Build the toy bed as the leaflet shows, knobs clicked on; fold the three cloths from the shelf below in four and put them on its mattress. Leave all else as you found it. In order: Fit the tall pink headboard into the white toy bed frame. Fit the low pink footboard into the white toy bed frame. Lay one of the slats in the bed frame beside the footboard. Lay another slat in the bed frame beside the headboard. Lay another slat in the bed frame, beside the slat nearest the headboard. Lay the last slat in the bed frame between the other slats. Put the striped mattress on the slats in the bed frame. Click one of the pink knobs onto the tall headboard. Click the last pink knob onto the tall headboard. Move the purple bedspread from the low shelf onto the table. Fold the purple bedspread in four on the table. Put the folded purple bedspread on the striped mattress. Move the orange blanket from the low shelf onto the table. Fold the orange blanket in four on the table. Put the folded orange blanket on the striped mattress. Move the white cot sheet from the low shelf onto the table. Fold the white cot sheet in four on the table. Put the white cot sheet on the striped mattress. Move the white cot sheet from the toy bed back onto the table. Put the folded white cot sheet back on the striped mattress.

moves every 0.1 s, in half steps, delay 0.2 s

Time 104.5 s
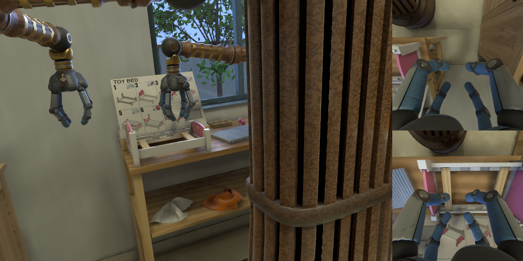C515 R473555534499600500409499542057t500461679i538500679m500538679r462500679e575498565 L382543489500600500458500409061t500540678i540500679m500459679r460500678e390457385

R586498536e583472527
R587500534e584466525
R588500537e586482514
R585500538
R582500543
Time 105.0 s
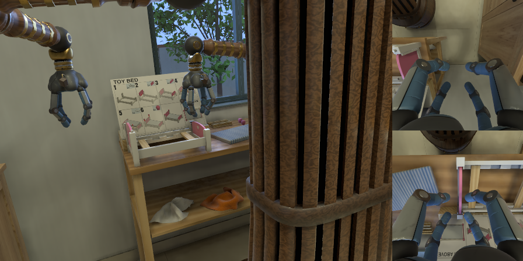C515 R496555544499600501409499542057t500461679i538500679m500538679r462500679e599495572 L382543489500600500458500409061t500540678i540500679m500459679r460500678e390457385

R580504546
R578508550e578494493
R573508554e574490492
R572508555e573490490
R573510556e571492486
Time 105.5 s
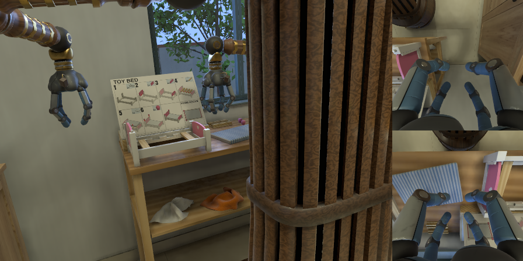C515 R518556556499600500409499542057t500461679i538500679m500538679r462500679e624495571 L382543489500600500458500409061t500540678i540500679m500459679r460500678e390458385

R572510558e567492484
R572510558e563492483
R572510558e560492481
R570510557e555492481
R570510557e552490481
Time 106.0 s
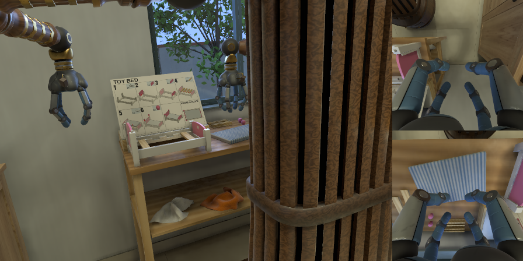C515 R540559573500600500409500542057t500461679i538500679m500538679r462500679e644493566 L382543489500600500458500409061t500540678i540500679m500459679r460500678e390458385

R570510557e551490480
R570508557500498500500e546490480
R572508555e541490481
R572510555e538492482
R572510558e535492482
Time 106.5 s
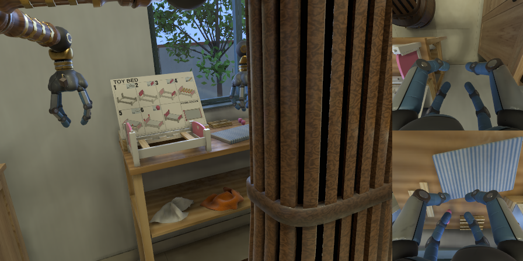C515 R559562590500600499409500542057t500461679i538500679m500538679r462500679e659490560 L382543489500600500458500409061t500540678i540500679m500459679r460500678e390458385

R572510558e528508478
R570512554e524514477
R557526544e515512484
R543542532
R523552517
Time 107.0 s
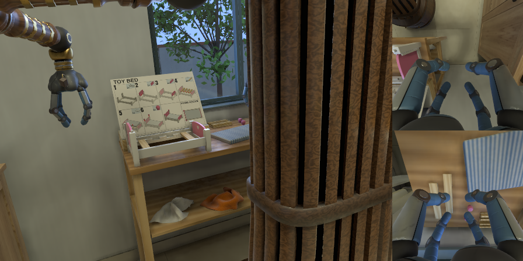C515 R578566605500600499409500541057t500461679i538500679m500538679r462500679e669491554 L382543489500600500458500409061t500540678i540500679m500459679r460500678e390458385

R508552505
R503544499
R501532498
R501516498
R501504498
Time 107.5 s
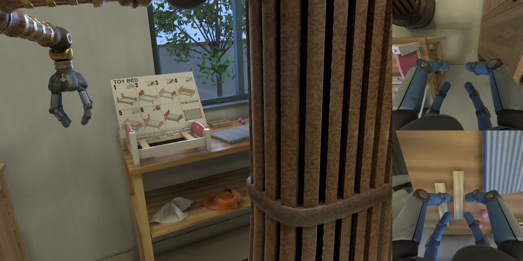C515 R584579610500600499409500541057t500461679i538500679m500538679r462500679e669496551 L382543489500600500458500409061t500540678i540500679m500459679r460500678e390458385

hold
hold
R501504498
R501510498
R501516498
R501520498e494504501
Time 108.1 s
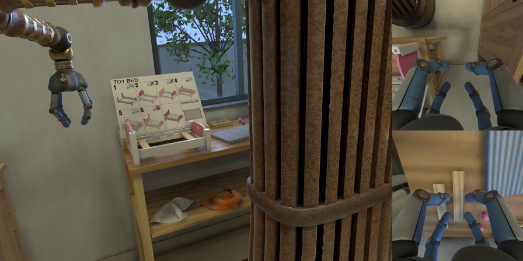C515 R584581610500600500409500541057t500461679i538500679m500538679r462500679e669498551 L382543489500600500458500409061t500540678i540500679m500459679r460500678e390458385

R501522498
R502520501
R500518500
R501512498
hold
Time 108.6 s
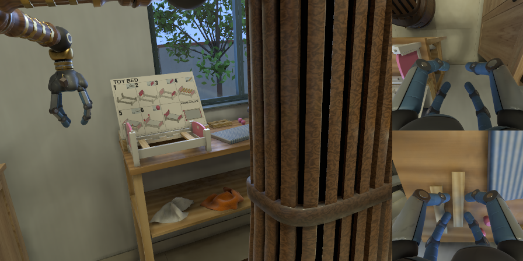C515 R584586610500600499409500541057t500461679i538500679m500538679r462500679e668500550 L382543489500600500458500409061t500540678i540500679m500459679r460500678e390458385

hold
R501500498
hold
hold
hold
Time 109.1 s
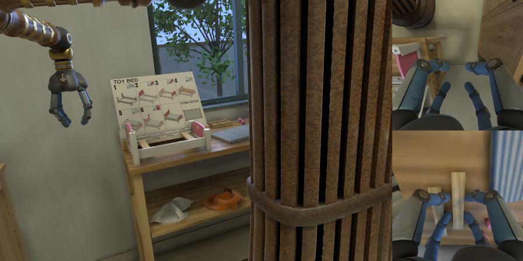C515 R584589610500600500409500541057t500461679i538500679m500538679r462500679e667500550 L382543489500600500458500409061t500540678i540500679m500459679r460500678e390458385

R503500499t500505500i495500500m500495500r504500500
R503502499
Rt500505500i495500500m500495500r505500500
Rt500505500i495500500m500495500r505500500
Rt500501500i494500500m500495500r505500500
Rt500504498i493500497m500494497r505500497
Rt500508496i487500494m500488494r511500494
Rt500513494i483499491m499484492r516501492
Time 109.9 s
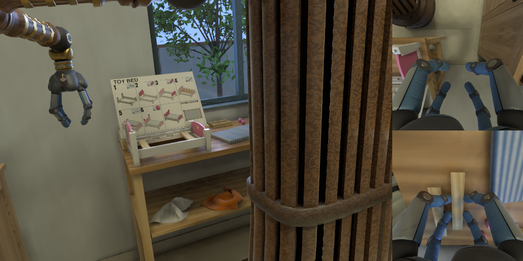C515 R584589610500600500409500541046t500467679i533500680m500532680r467500679e667501550 L382543489500600500458500409061t500540678i540500679m500459679r460500678e390458385

Rr514502494
R501500498i488495494m496488495r511504496
Rt500508496i492493496m494492496r507505497
Ri492492497r507506497
Rt500504498i496491498m494496498r503506498
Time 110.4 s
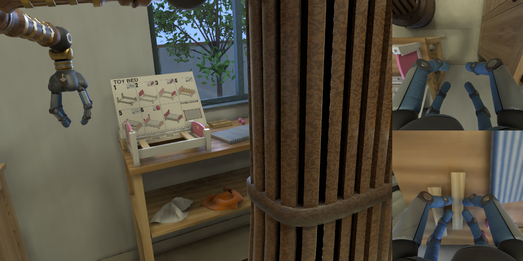C515 R584589610500600500409500541035t500471677i526504676m503526676r473497676e667501550 L382543489500600500458500409061t500540678i540500679m500459679r460500678e390458386

R501500498t500501500i500492500m493500500r499507500
R501496498
R501490498
R501486498i497499499m499497499r504502499
R503482499t500502499i495500498m500495498r506500498
R503482499t500503498i494501497m500494497r507500497
R501486498t500504498i493500497m499493497r508501497
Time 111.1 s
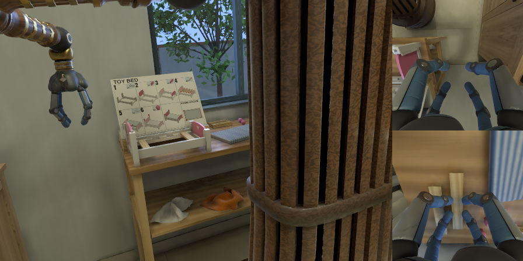C515 R584587610500600500409500541037t500471677i528499677m500528677r470500677e668500550 L382543489500600500458500409061t500540678i540500679m500459679r460500678e390458385

R501490498t500504498i493499496m498493496r508501496
Rt500505498i492498496m498492496r509502496
Ri491498496m498491496r509503496
R503498499t500506497i490498495m498491495r510503495
Rt500506497m497490495r511503495
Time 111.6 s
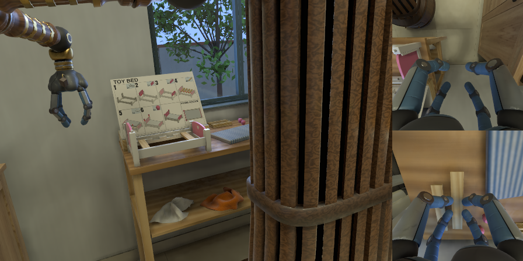C515 R584584610500600500409500541034t500472677i526502676m502526676r472497676e668499550 L382543489500600500458500409061t500540678i540500679m500459679r460500678e390458385

R501496498i490497495
R501488498
R501476498
R503464499e504478509
R501454498
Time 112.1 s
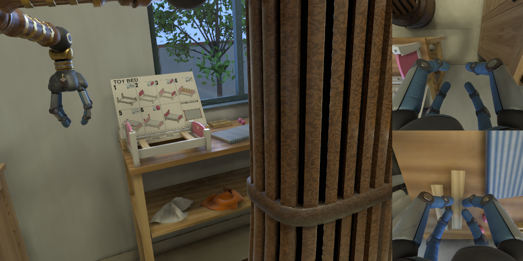C515 R584583610500600500409500541031t500473676i524504675m504524675r474495676e668498551 L382543489500600500458500409061t500540678i540500679m500459679r460500678e390458385

R494448491
R483448482
R469460471
R457474460
R449482453e478500517
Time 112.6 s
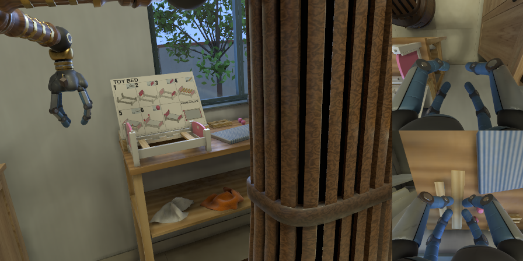C515 R582572609500600500409500542031t500473676i524505675m504524675r474495676e670493552 L382543489500600500458500409061t500540678i540500679m500459679r460500678e390458385

R447486449e475500517
R447486449e470504517
R445486448e468508517
R448488448e468508517
R447488449e465508518
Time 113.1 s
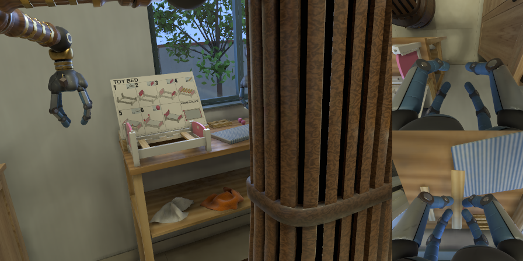C515 R569566598500600500409500541031t500473676i524505675m504524675r474495676e664493556 L382543489500600500458500409061t500540678i540500679m500459679r460500678e390457385

R447486449e460510517
R447486449e458510518
R447488449e457506520
R448488448e454504520
R448486448500502500500
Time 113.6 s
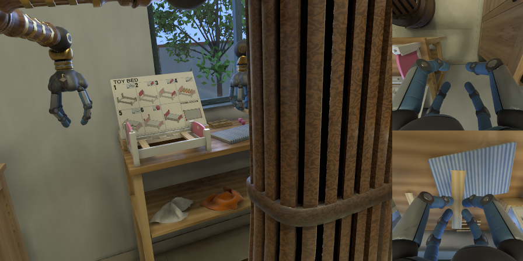C515 R552562582500600500409500542031t500473676i524505675m504524675r474495676e654495561 L382543489500600500458500409061t500540678i540500679m500459679r460500678e390458385

R447486449
R447486449
R447486449
R447486449
R447488449e441502514
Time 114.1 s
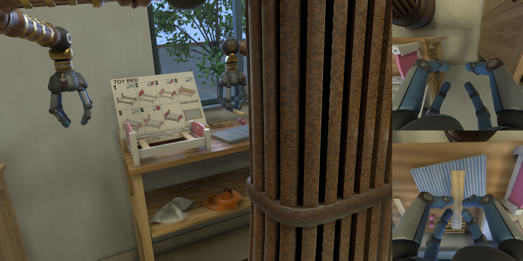C515 R537558568500600500409500543031t500473676i524505675m504524675r474495676e641497566 L382543489500600500458500409061t500540678i540500679m500459679r460500678e390458385

R447488449e438500515
R446488451e435502513
R444490454e432492513
R441492458e429466521
R438496463e427470517
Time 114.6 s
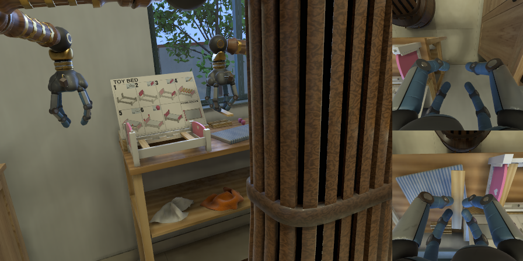C515 R521555555500600500409500542031t500473676i524505675m504524675r474495676e624498570 L382543489500600500458500409061t500540678i540500679m500459679r460500678e390458385

R435498468e426488508
R434498470e426498500
R434500470e426498498
R433500471
R432500473501498503500
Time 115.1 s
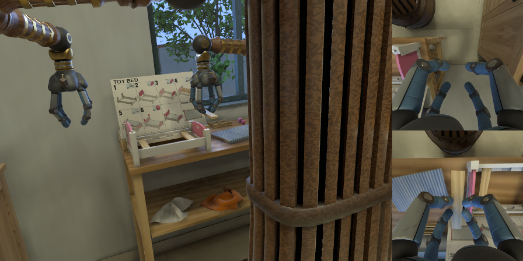C515 R503554545501600500409501542031t500473676i524505675m504524675r474495676e603493573 L382543489500600500458500409061t500540678i540500679m500459679r460500678e390457386

R433500471
R434500470
R433500471e427494484
R433500471e426490481
R433502471e429494478
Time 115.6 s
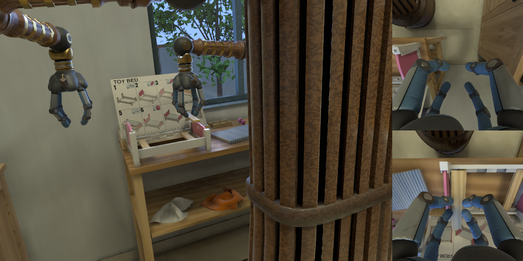C515 R484555537501600500409501542031t500473676i524505675m504524675r474495676e582493570 L382543489500600500458500409061t500540678i540500679m500459679r460500678e390457386

R435508472e432498476
R436516473e435500472
R441522474
R444532476
R447540478
